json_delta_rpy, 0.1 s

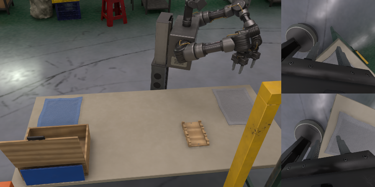R 465 -73 147, 0 0 -100, 79 -61 0, 49. L 553 38 145, 0 0 -100, 79 -62 0, 50. Base. Camera 204 -1865 1259, -20 75 -63, 96 26 1

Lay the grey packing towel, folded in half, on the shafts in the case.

{"base": {"forward": 7.3, "left": -0.2, "turn_left": -3.3}}
